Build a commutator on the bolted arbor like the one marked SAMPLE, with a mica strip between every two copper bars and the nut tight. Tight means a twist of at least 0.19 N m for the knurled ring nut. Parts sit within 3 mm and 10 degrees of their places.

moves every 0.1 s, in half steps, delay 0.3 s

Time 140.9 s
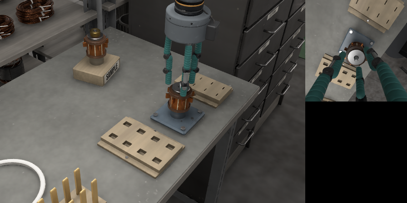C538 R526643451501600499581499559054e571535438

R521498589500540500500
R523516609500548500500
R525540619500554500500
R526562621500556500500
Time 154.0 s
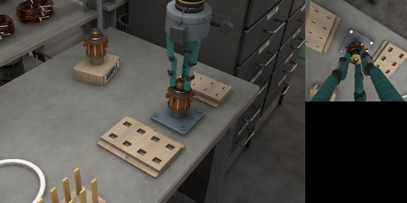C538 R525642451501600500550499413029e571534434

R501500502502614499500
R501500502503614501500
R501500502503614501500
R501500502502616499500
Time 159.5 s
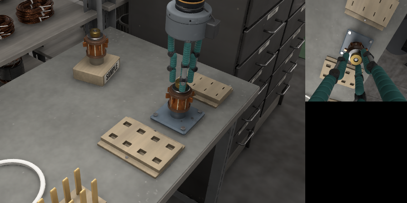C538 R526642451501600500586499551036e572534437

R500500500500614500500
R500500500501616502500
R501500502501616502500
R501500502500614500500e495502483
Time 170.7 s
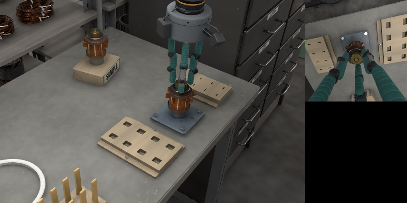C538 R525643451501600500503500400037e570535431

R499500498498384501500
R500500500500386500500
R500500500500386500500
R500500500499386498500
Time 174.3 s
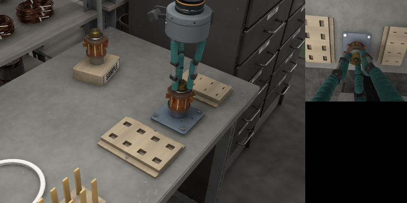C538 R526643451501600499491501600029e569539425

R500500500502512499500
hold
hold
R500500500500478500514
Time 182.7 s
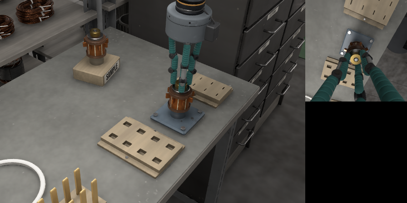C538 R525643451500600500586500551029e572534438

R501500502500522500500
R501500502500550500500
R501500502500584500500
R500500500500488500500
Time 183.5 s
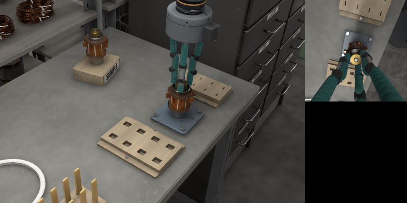C538 R525643451500600500590500544029e572534438

R500500500500514500500
R501500502501532497500
R501500502501554497500
R501500502500568500500
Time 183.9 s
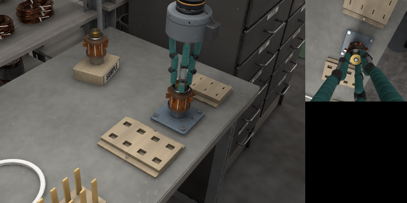C538 R525643451500600500589500545029e572534438

R501500502501562502500
R501500502500544500500
R501500502502526499500
hold
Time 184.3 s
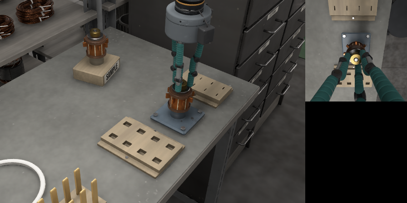C538 R525643451501600500600499508029e572534437

hold
R501500502500516500500
R501500502500532500500
R501500502500540500500
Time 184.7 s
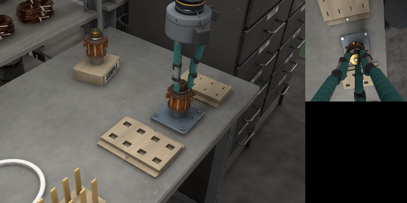C538 R525643451501600500600499493029e571534437

R501500502500538500500
R501500502500526500500
hold
hold
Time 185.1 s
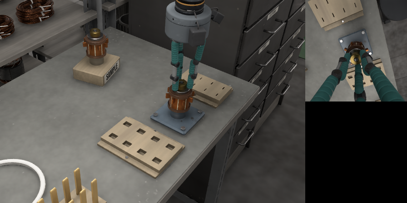C538 R525643451501600500596499472029e571534436

R501500502500522500500
R501500502500544500500
R500500500500554500500
R500500500502552499500
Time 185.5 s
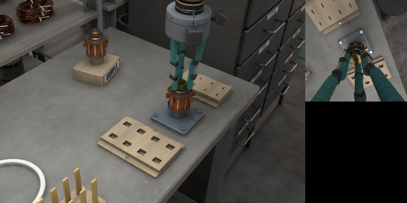C538 R525643451501600500593499464029e571534436

R501500502502532499500
R501500502500514500500
hold
hold
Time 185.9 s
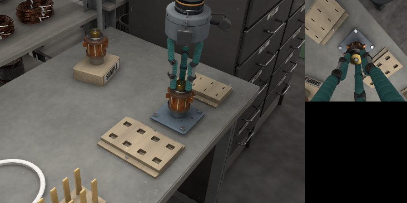C538 R525643451501600500578499437029e571534435

R501500502500502500515
hold
hold
R499500498
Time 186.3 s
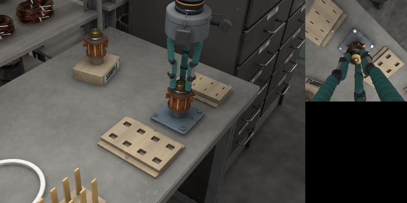C538 R525643451501600500574499433029e571534435

hold
hold
R500496500
R500490500
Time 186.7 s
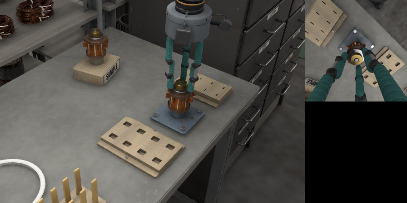C538 R526643451501600500574499432044e571534436

R500472500
R500448500
R502426499
R502414499
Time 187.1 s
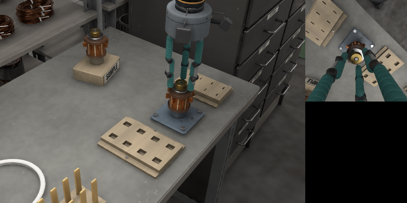C538 R526642451501600500574499432044e571534435

R500420500
R500440500
R500462500
R500484500
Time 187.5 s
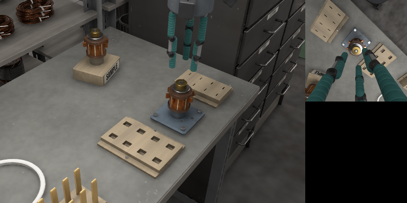C538 R526625451500600500574500432044e577530434

hold
hold
hold
hold
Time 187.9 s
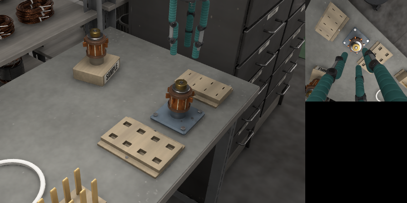C538 R526618451501600500574499432044e580529433

hold
hold
hold
hold
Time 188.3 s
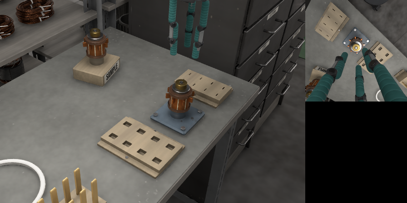C538 R526618451501600500574499432044e580529433

hold
hold
hold
hold
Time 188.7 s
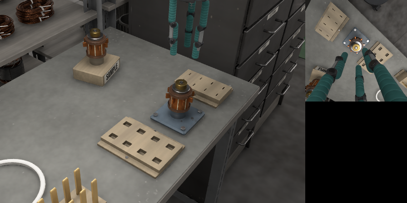C538 R525618451501600500574499432044e580529433

done
